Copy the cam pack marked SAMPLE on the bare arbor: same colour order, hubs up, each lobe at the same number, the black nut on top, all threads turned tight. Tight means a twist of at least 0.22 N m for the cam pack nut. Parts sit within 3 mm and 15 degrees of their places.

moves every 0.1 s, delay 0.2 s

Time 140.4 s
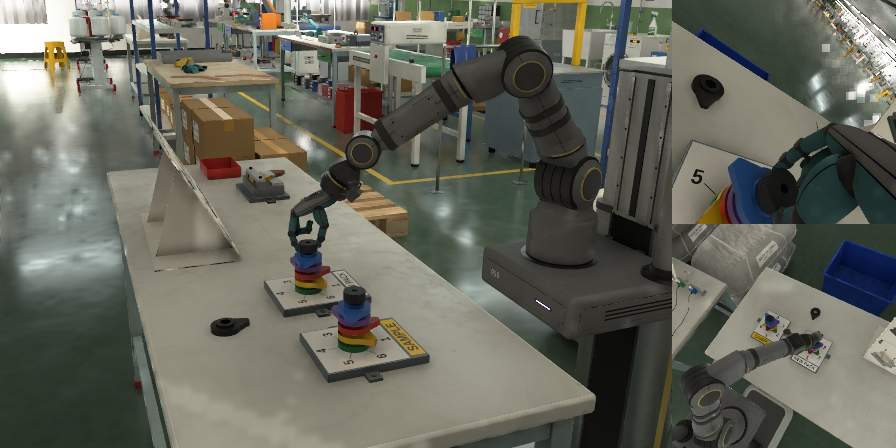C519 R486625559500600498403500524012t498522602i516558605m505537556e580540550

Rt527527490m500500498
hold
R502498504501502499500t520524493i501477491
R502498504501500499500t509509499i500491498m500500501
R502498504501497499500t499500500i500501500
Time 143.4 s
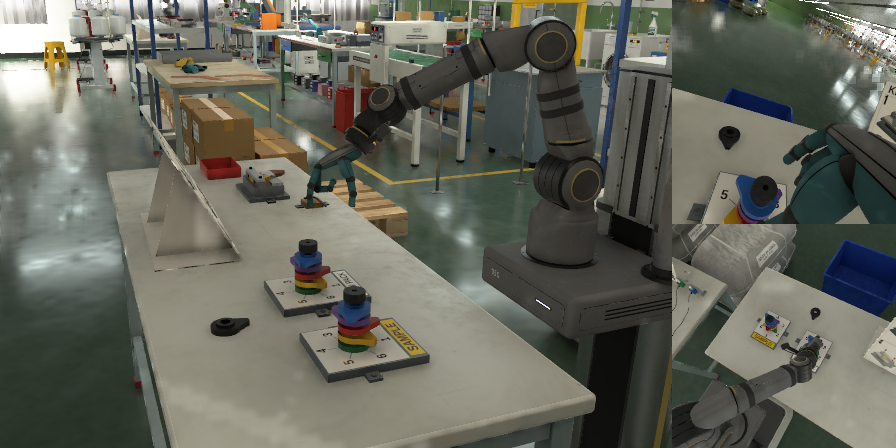C519 R500601562501589455400500499045t512500604i512579605m505536562e596530570

R522483505484492499500
R518484504487493499500
R513488503492495499500
R508493501495497499500
hold
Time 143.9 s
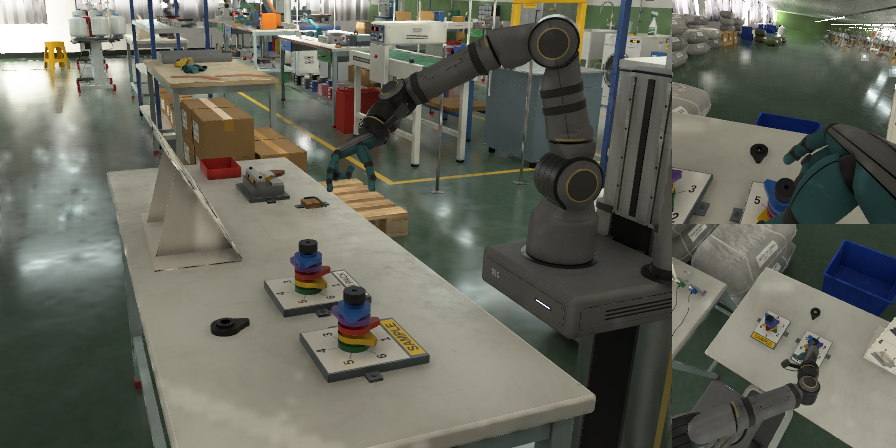C519 R507595563506580440401499490045t512500604i512579605m505536562e599530572

R501499500
hold
hold
hold
hold
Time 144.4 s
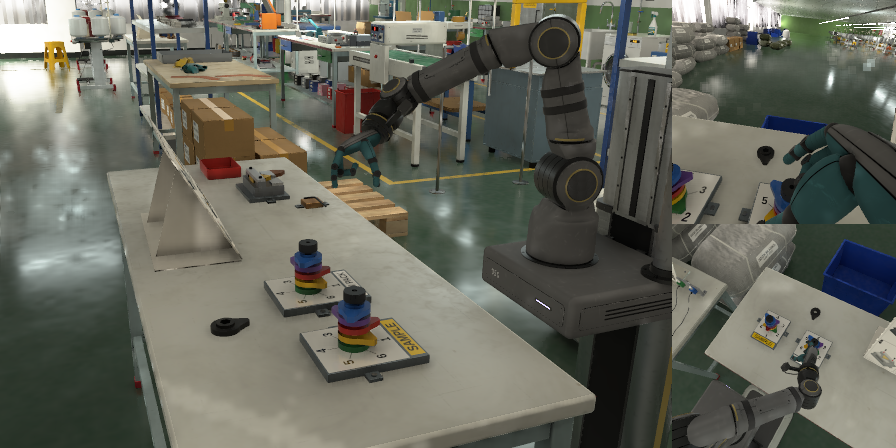C519 R508594563507578438401500489045t512500604i512579605m505536562e599530573

R499500500
hold
hold
R499500500
hold
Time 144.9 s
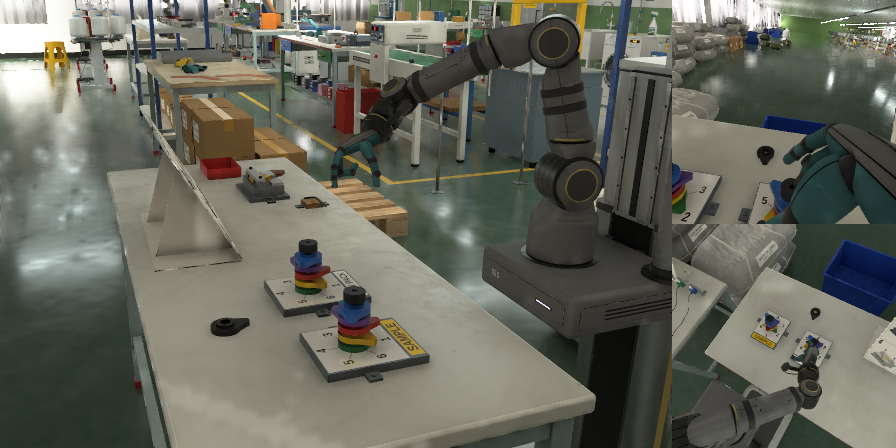C519 R508594563507578438401500489045t512500604i512579605m505536562e599530573

done
